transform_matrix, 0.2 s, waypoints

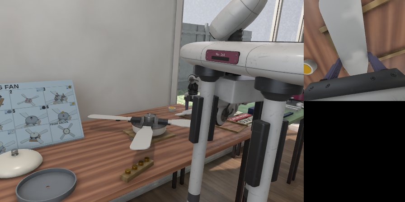R 723 -213 43, 0 0 -100, -96 -27 0, 76. Base. Camera -510 637 490, 88 -39 -25, -40 -92 4
matrix: 0.267 -0.964 0.002 0.723 -0.964 -0.267 -0.002 -0.213 0.003 -0.002 -1.000 0.043; gripper: 0.076
base: 0.000 0.000 0.000

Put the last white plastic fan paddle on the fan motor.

matrix: 0.309 -0.951 0.014 0.724 -0.951 -0.309 0.002 -0.198 0.002 -0.014 -1.000 0.092; gripper: 0.066
